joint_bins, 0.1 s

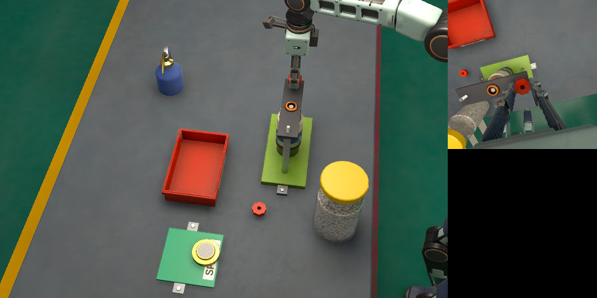R joints 13 43 1 55 -1 81 -21, 638 -136 243, 0 0 -100, 15 -99 0, 34. Torso joints 439. Camera 444 967 1416, 21 -56 -80, -95 -30 -4

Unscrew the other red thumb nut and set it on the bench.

132 127 136 131 123 126 89 0 128
